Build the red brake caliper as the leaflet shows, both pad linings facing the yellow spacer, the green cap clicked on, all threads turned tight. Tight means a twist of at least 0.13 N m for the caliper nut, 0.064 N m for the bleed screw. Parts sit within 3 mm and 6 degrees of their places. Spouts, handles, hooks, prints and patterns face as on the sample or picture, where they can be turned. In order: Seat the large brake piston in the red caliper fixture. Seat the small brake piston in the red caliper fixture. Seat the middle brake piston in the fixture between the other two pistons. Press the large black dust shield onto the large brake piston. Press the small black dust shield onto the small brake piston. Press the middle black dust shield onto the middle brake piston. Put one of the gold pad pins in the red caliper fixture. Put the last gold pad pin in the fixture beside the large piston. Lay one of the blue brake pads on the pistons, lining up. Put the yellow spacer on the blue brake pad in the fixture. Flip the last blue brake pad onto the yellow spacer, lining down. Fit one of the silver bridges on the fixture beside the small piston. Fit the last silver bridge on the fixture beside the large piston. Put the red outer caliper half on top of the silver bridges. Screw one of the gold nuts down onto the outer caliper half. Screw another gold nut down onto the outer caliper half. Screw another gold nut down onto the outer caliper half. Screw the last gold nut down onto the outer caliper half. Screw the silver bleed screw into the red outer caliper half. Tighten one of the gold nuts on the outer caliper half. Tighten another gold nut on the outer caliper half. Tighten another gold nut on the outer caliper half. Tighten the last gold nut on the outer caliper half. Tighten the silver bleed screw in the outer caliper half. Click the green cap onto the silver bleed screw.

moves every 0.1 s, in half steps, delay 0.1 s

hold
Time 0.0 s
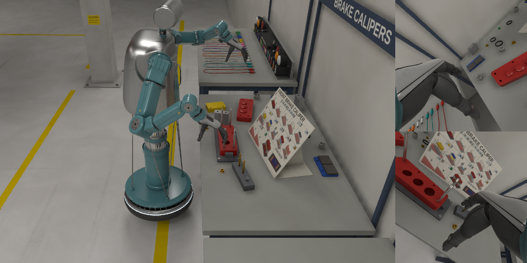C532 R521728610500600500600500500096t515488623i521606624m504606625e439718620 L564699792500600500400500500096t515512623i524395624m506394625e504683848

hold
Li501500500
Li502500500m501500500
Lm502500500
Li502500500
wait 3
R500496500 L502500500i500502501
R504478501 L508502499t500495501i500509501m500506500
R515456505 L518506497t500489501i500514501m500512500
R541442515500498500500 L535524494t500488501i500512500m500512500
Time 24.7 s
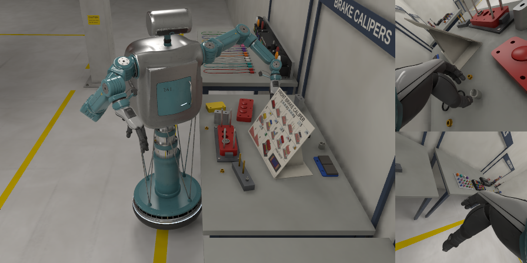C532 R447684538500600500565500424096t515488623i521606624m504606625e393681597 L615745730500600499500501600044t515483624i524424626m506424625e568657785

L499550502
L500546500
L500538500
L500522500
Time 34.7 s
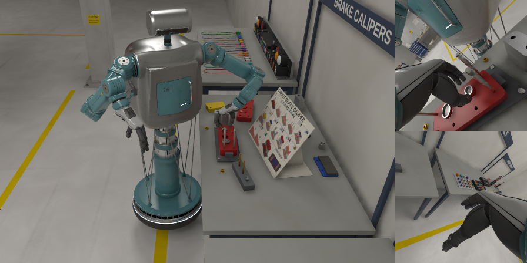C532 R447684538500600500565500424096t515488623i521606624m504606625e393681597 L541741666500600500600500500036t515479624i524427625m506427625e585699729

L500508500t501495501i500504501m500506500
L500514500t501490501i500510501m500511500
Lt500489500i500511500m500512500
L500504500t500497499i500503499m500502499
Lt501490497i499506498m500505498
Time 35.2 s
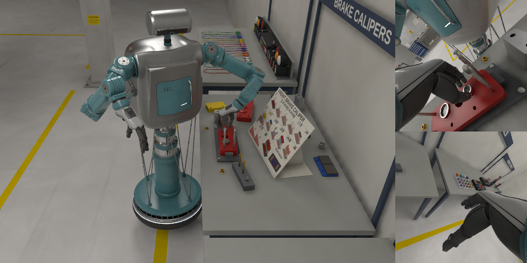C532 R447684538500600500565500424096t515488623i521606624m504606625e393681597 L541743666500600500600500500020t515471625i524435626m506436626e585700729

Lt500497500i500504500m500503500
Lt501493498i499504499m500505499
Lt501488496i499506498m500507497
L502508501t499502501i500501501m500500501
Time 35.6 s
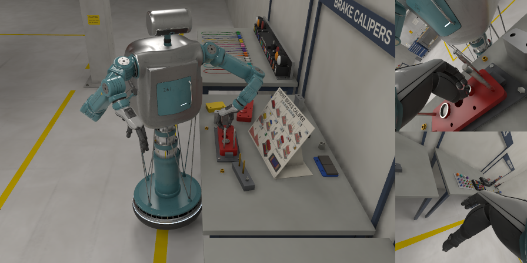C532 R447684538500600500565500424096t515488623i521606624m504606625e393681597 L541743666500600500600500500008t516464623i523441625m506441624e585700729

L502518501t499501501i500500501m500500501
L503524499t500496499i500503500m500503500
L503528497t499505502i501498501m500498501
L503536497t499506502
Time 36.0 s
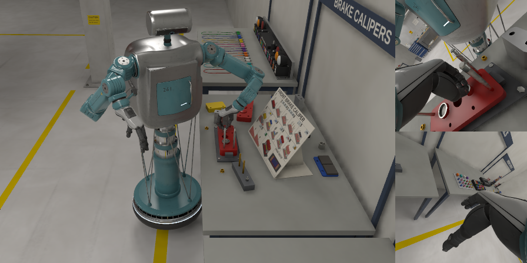C532 R446684538500600500565500424096t515488623i521606624m504606625e393681597 L541745666500600500600500500000t516459622i523444624m506445624e584701730

L505538498t498510503m500495502
L507530498t498512504i501495502m500494503
L510530497t499512504i501493502
Lt499513504i501492503m501493503
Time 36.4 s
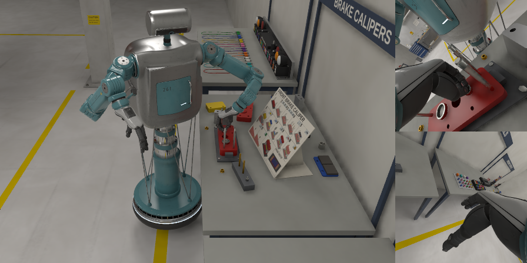C532 R446684539500600500565500424096t515488623i521606624m504606625e393681597 L541747665499600500600501500000t515460623i523446624m506444624e584701729

Lt499514503i501490503m501492503
Lt499515503i501489504
Lt499517503i501488504m501492504
Lt499518503i501487504m501492504
L510518497t500524503i501481504m501486504
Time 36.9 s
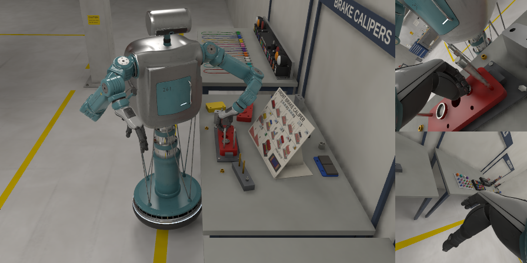C532 R446684538500600500565500424096t515488623i521606624m504606625e393681597 L541747665499600500600501500001t515460623i523446624m506443624e584701729

L510496497t500532501i501473503m500478503
L517466494501494498500t500537500i501469501m500475502
L528432487500486500500t500516499i500489499m499491499
L543416482501472498500t500495500i500504499m500503499e521454508
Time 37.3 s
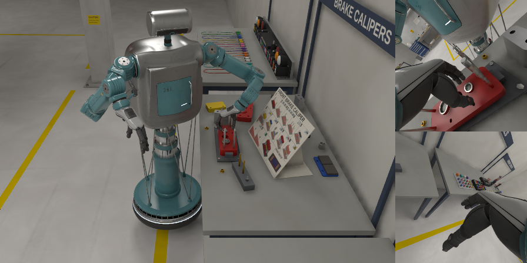C532 R447684538500600500565500424096t515488623i521606624m504606625e393681597 L545740664500600500600500505058t515492624i524418626m507420627e586698729

L554420475501452498500t500487500i500511500m500508499
L559428473500436500500t500488500m500506499
L559436473498430499500
L557440474498428499500
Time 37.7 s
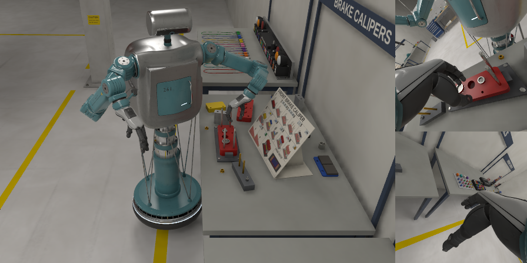C532 R447684538500600500565500424096t515488623i521606624m504606625e393681597 L557724659501600501589499545036t515479625i524428626m506428625e589689735

L557442474500428500500m500501500
L558442475500428500500
L557442474498428499500
L557442474498428499500
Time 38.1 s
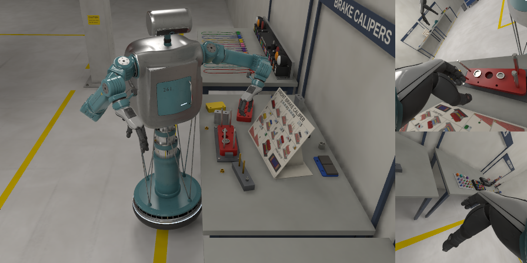C532 R447684538500600500565500424096t515488623i521606624m504606625e393681597 L567713654501600501560499580034t515478624i524429626m506429625e590683739

L557442474500428500500
L557442474500428500500
L555442473500428500500
L557442474498428499500
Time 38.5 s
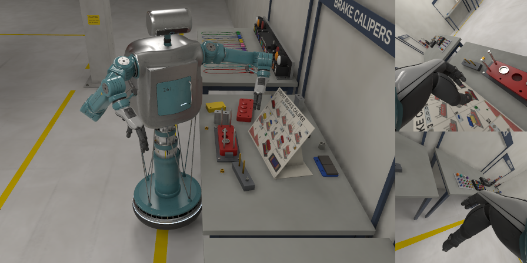C532 R447684538500600500565500424096t515488623i521606624m504606625e393681597 L580699648500600501506499600034t515478624i524429626m506429625e592678737

L557444474498428499500
L559446473500428500500
L562450470500428500500
L567458469500428500500
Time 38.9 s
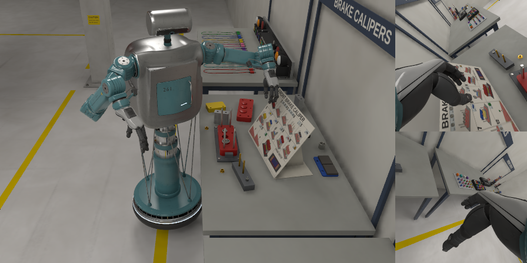C532 R447684538500600500565500424096t515488623i521606624m504606625e393681597 L593688642500600500455500589034t515478624i524429626m506429625e593676726

L569466468501428498500
L572476467501428498500
L575484464501428498500e490476430
L577492465501428498500
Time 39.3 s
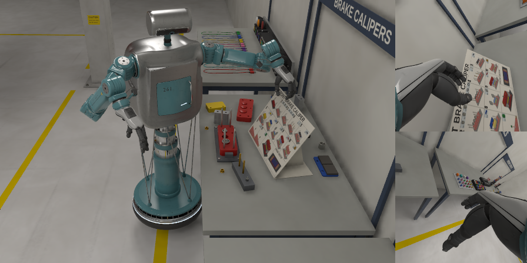C532 R447684538500600500565500424096t515488623i521606624m504606625e393681597 L606682636500600500420500560034t515478624i524429626m506429625e592673715

L580498464501428498500
L580502462499434497500
L584502459499444497500
L578504463501460498500
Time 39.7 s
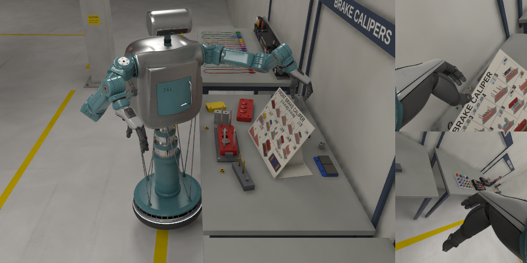C532 R447684538500600500565500424096t515488623i521606624m504606625e393681597 L625681628500600500400500510034t515478624i524429626m506429625e585665694

L564504471501478498500
L543504482
L521502491
hold
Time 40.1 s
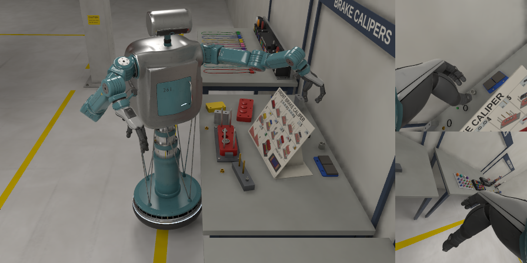C532 R447684538500600500565500424096t515488623i521606624m504606625e393681597 L635681624500600500400500500034t515478624i524429626m506429625e580659685

L501502498500500500500
hold
L500502500
L502500501t500502500i500498500m500497500
L512492509501502498500t500507500i500493500m500492500
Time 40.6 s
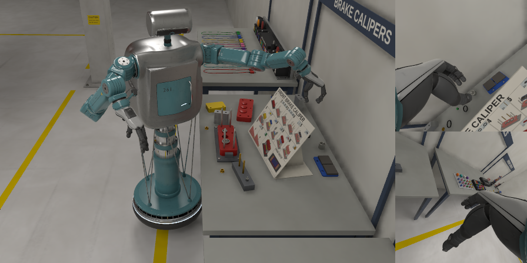C532 R447684538500600500565500424096t515488623i521606624m504606625e393681597 L635681623500600500400500499034t515478624i524429626m506429625e579659685

L526484516499508497500t500507500m500493500
L543488529496524492500
L556494540493542485500
L557500547493558478500
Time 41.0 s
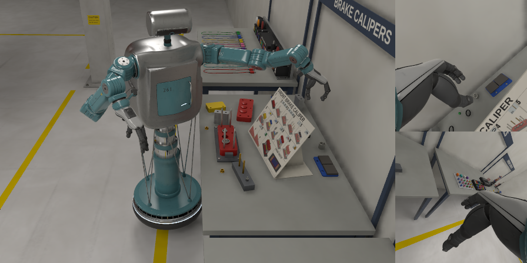C532 R447684538500600500565500424096t515488623i521606624m504606625e393681597 L642679627504600498401504511048t515484624i524422626m506422625e585662694

L552500549494566476500e545536615
L542500554497568473500e534528620
L531502561500568472500
L519512565503568469500
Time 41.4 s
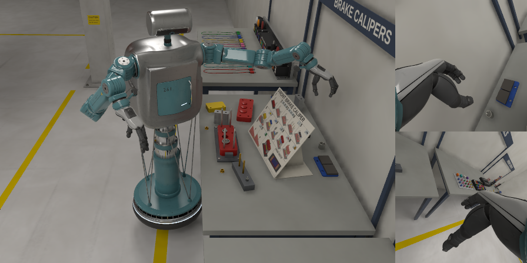C532 R447684538500600500565500424096t515488623i521606624m504606625e393681597 L652679638520597490419522555048t515485624i524422626m506421625e593668718

L508524565506568468500
L499542555508566467500
L493556542511564466500
L489566530513564464500
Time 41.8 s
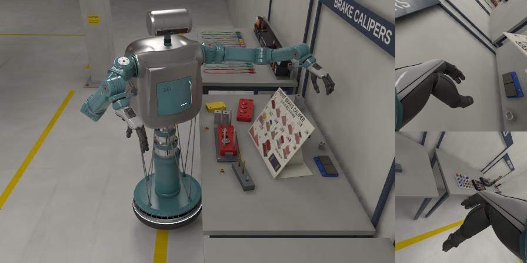C532 R447684538500600500565500424096t515488623i521606624m504606625e393681597 L654685650536591481461533586048t515485624i524422626m506421625e592672740

L488570526516562463500
L488570521519560460500
L487572519522558459500
L487574519524556458500
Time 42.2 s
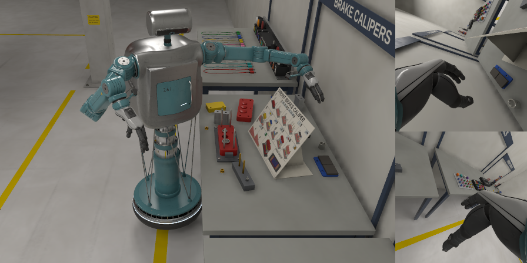C532 R447684538500600500565500424096t515488623i521606624m504606625e393681597 L652699655550582472511526596048t515485624i524422626m506421625e590673748

L487576519524554458500
L487580519521542467500
L486586520515528476500
L485598522
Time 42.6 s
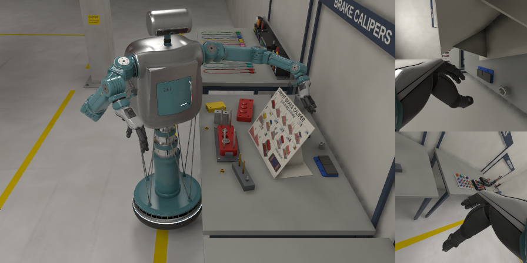C532 R447684538500600500565500424096t515488623i521606624m504606625e393681597 L650715658560572466546504589048t515485624i524422626m506421625e589676751

L482604525504504495500
L482608525e491518512
L485602524e492528505
L488586521e493530502
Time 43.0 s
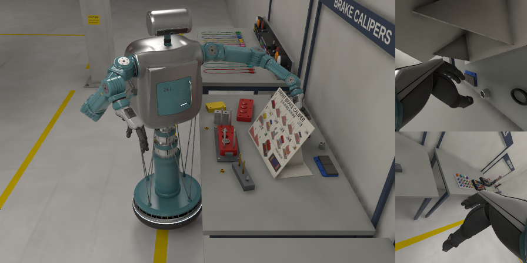C532 R447684538500600500565500424096t515488623i521606624m504606625e393681597 L646737663562570465549499587048t515485624i524422626m506421625e588681753

L490564515e494526500
L495534509
hold
hold
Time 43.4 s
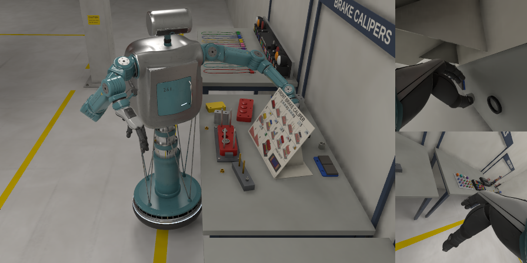C532 R447684538500600500565500424096t515488623i521606624m504606625e393681597 L645748666562570465549499587048t515485624i524422626m506421625e587684753

hold
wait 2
B509502500
B524505500
B537507499
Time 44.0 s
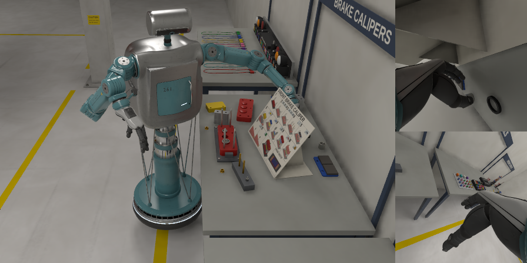C532 R447684538500600500565500424096t515488623i521606624m504606625e394681596 L645747666562570465549499587048t515485624i524422626m506421625e587684752

B542508499
B536507499
B521504500
hold
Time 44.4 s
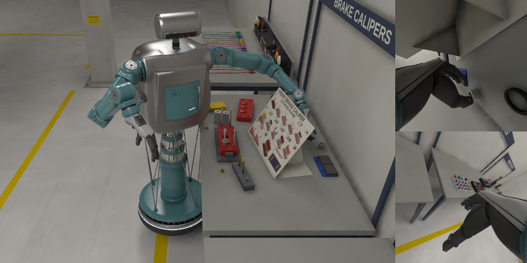C532 R459685524500600500564500423096t515488623i521606624m504606625e405681584 L657748652562571465550499587048t515485624i524422626m506421625e599684739

hold
hold
hold
hold
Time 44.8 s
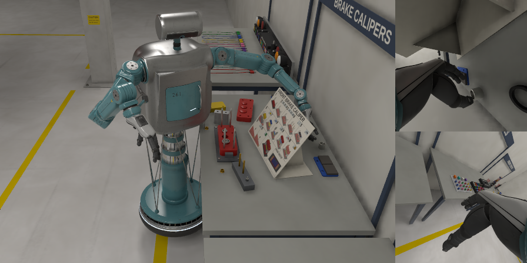C532 R459684524500600500564500424096t515488623i521606624m504606625e406681583 L657748651562570465549499587048t515485624i524422626m506421625e599684738

hold
hold
L513510494
L526518488
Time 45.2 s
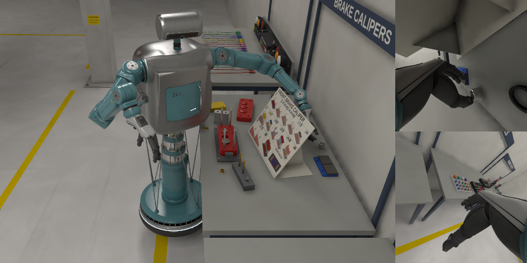C532 R459684524500600500564500424096t515488623i521606624m504606625e406681582 L657748651562570465550499587048t515485624i524422626m506421625e599685737

L530524488
L526524488
L521524489
L519522490
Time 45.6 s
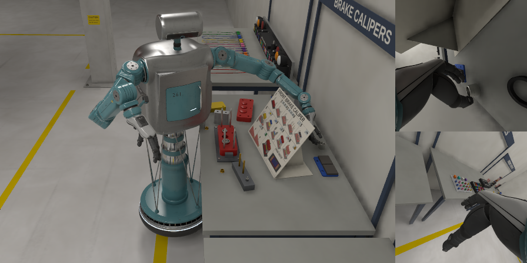C532 R459684524500600500564500424096t515488623i521606624m504606625e406681582 L663753649562571465550499587048t515485624i524422626m506421625e599692730

L518522492
L514520492
L508514495
hold
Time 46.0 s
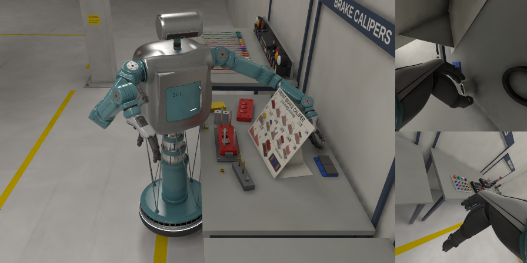C532 R459684524500600500564500424096t515488623i521606624m504606625e406681582 L666757647562571465550499587048t515485624i524422626m506421625e598696724

hold
hold
Lt500493500i500506500m500505500
L500502500
Li500506500m500505500
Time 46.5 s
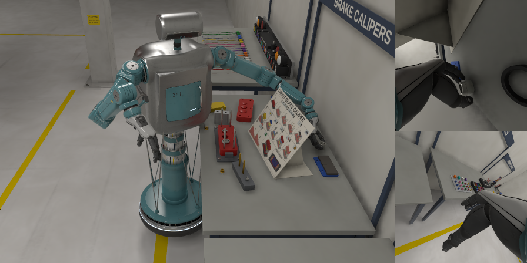C532 R459684524500600500564500424096t515488623i521606624m504606625e406681582 L666757647562570465550499587043t515482625i524424626m506424625e598697724

Lt500495500i500507500m500505500
Lt500496500i500507500m500505500
Lt500496500i500507500m500505500
Lt500501500i500502499m500505500
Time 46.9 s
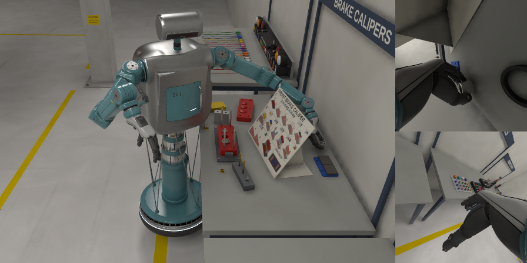C532 R459684524500600500564500424096t515488623i521606624m504606625e406681582 L666758647562570465550499587032t515477625i524431626m506429625e598697723

Lm500505500
Lm500502500
Lt501492499i500504500
Lt501487497i499507499m500502498
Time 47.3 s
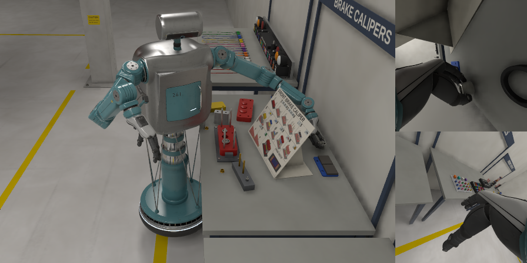C532 R459684524500600500564500424096t515488623i521606624m504606625e406681582 L666758647562570465550499587031t515479625i524433625m506433626e598697724

Lt501484497i499508499m500504498
Lt501486497i499508498m500505498
hold
hold
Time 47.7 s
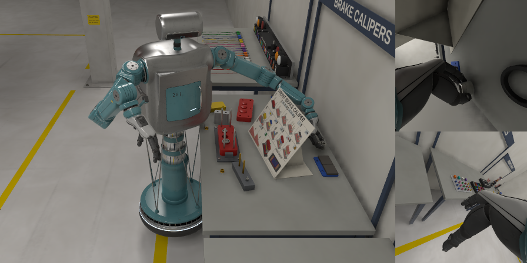C532 R459684524500600500564500424096t515488623i521606624m504606625e406681582 L666757647562570465550499587028t515476624i524434626m507432625e598697724

L500494500
L499486502
L495476507
L491472514
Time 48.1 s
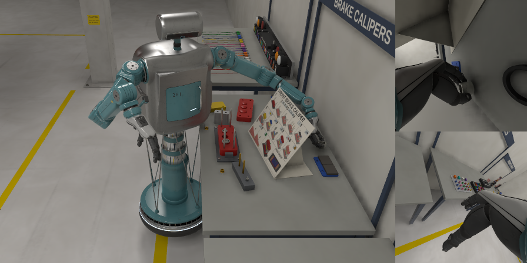C532 R459684524500600500564500424096t515488623i521606624m504606625e406681582 L666756647562571465550499587028t515476624i524434626m507432625e599696724

L483472528499502502500
L473478545499504502500
L461484565499508502500
L454490572501512503500e493442570
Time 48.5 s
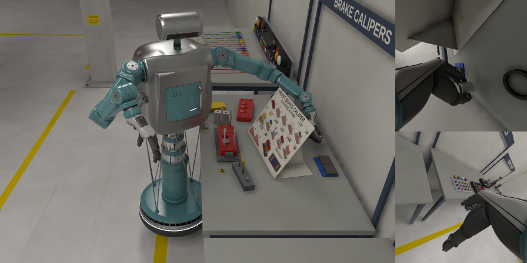C532 R459684524500600500564500424096t515488623i521606624m504606625e406681582 L662751654561571464551500586028t515476624i524434626m507432625e598688738

L461494558502512501500e497446548
L475498538502510501500e499460525
L483500528499508502500
L483500528499506502500
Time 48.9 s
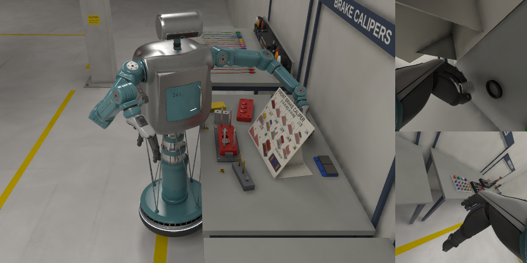C532 R459684524500600500564500424096t515488623i521606624m504606625e406681582 L655750665557572460557499582028t515476624i524434626m507432625e598678745

L483498528500506500500
L482498525502506501500
L482500525502506501500
L478502530500506500500e485502529
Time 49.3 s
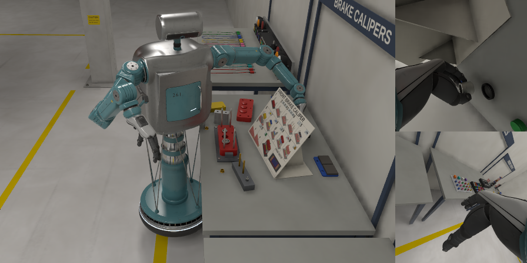C532 R459684524500600500564500424096t515488623i521606624m504606625e406681582 L651749670555572458561500579028t515476624i524434626m507432625e597674749

L474500535499508502500e475512538
L473496539499508502500e472520541
L475496538500508500500e468522541
L473498539500508500500e463524542
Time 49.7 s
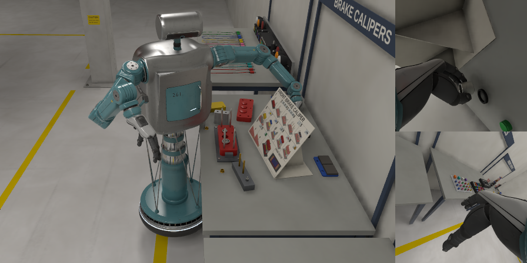C532 R459684524500600500564500424096t515488623i521606624m504606625e406681582 L645749677552572455565500576028t515476624i524434626m507432625e591678757

L452498548500514500500t503488498i498508498e449532551
L428498563500518500500e427542565
L410496565500520500500e414548566
L403496556500520500500e406550557
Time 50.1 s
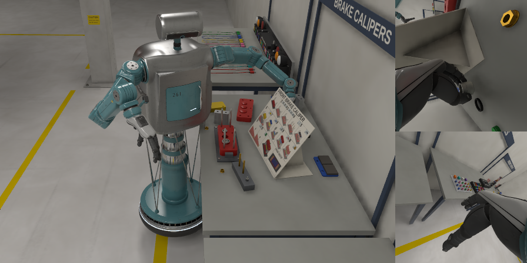C532 R459684524500600500564500424096t515488623i521606624m504606625e406681583 L636749686548572451572500570028t516476625i524434626m507433625e582683766

L399498548498522499500t501487497i499509498e404550546
L397498543498522499500e402552534
L399500537498520499500e400554523
L405502533498516499500e400556510
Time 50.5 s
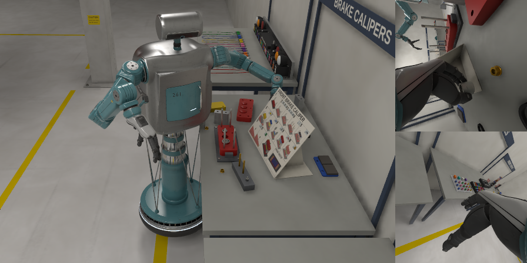C532 R459684524500600500564500424096t515488623i521606624m504606625e406681582 L612748698540572443582499557028t516476625i524434626m507433625e556696777

L419506528498512499500e412548501
L436512523497508501500
L459518513
L479524505
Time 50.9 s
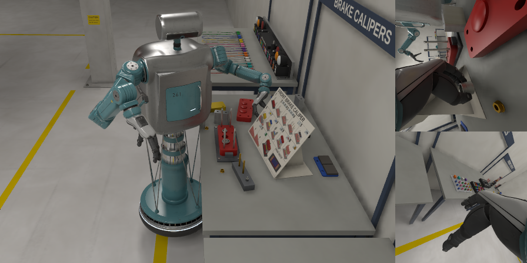C532 R459684524500600500564500424096t515488623i521606624m504606625e406681582 L596750704536571439586500551028t516476625i524434626m507433625e541703778

L493518502
Lt500487497m499504499
hold
hold
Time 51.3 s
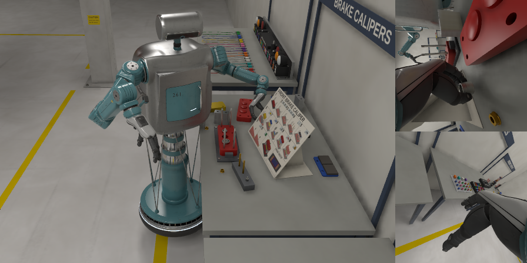C532 R459684524500600500564500424096t515488623i521606624m504606625e406681582 L595753704536571439586500551028t516476625i524434626m506433625e540704778

L501506498
L498514499
L498516499
L500516500
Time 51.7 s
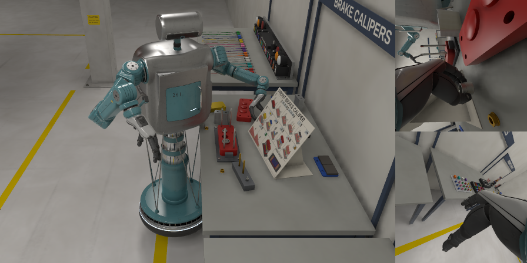C532 R459684524500600500564500424096t515488623i521606624m504606625e406681582 L594755704536571439586500551028t515476625i524434626m506433625e540704777

L500516500
L500516500
hold
hold
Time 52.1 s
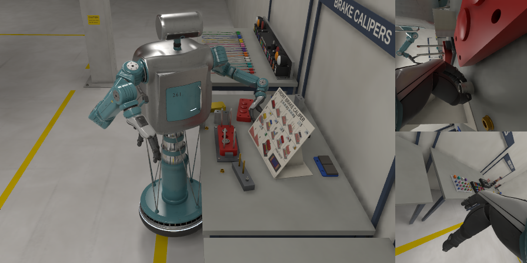C532 R459684524500600500564500424096t515488623i521606624m504606625e406681582 L594758704536571439586500551028t515476625i524434626m506433625e540706777

hold
Lt501494499i499504499m500502499
Lt501500500i500501500m500501500
L500500500t500501500i500499500m500499500
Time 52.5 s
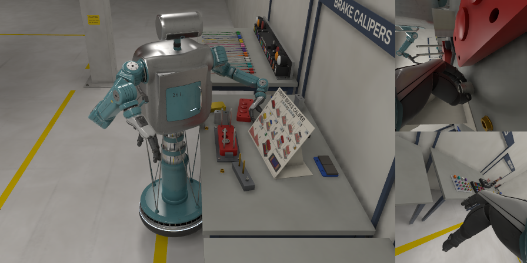C532 R459684524500600500564500424096t515488623i521606624m504606625e406681582 L594758704536571439586500551029t514477625i524434626m506433625e540706777

Lt500501500i500498500m500498500
Lt500502500i500497500m500497500
Lt500502500i500497500m500497500
Lt500507500i500490500m500492500
L500498500t500505500i500492500
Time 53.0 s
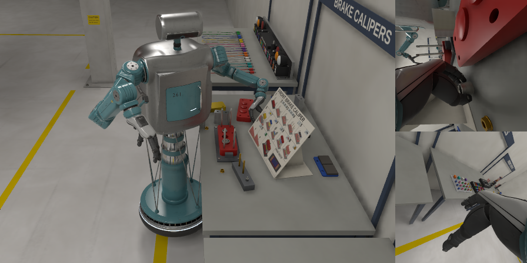C532 R459684524500600500564500424096t515488623i521606624m504606625e406681582 L594758704536571439586500551034t514479625i524431626m506430626e540706777

L500488500
L500478500
L500466500t501500500
L500458500e496492505
